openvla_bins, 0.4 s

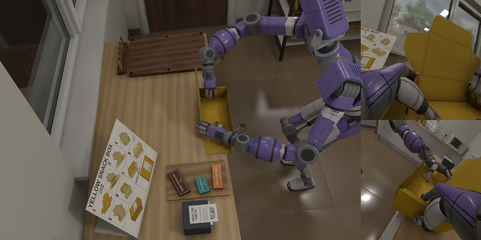R 172 -145 1848, 8 60 80, 4 80 -60, 4, tips 19 37 122, 28 55 124, 4 56 123, -12 58 120. L 137 19 1731, -32 -33 89, 91 14 38, 90, tips 27 6 123, 21 -98 125, 4 -100 126, -12 -100 122. Base. Camera 1429, -7 -60 -80

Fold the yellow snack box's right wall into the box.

128 130 132 128 128 128 0 127 129 127 128 128 128 128 128 128 128 127 128 128 128 128 128 128 128 255 128 128 128 128 128 128 128 128 128 128 128 128 128 128 128
